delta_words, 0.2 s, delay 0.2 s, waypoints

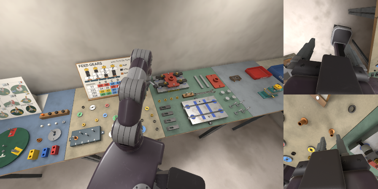R 31 758 575, -1 100 -1, 47 1 88, 34. L -482 589 -218, 0 100 0, 30 0 95, 94. Base. Head -72 54. Camera 826, 0 81 58, 100 0 0

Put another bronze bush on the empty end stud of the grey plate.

R right 2 down 2 away 2 tipaway 0 L left 1 near 1 B500500500 E502500
